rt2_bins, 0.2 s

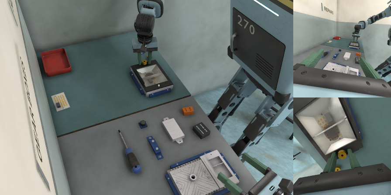R 363 -348 53, 0 0 -100, 96 -28 0, 35. L 395 334 184, 26 -96 -7, -96 -25 -16, 110. Base. Camera 801 574 873, -31 -62 -72, -91 42 2

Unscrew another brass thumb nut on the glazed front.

0 128 128 128 128 128 154 255 128 128 128 128 128 128 0 128 128 128
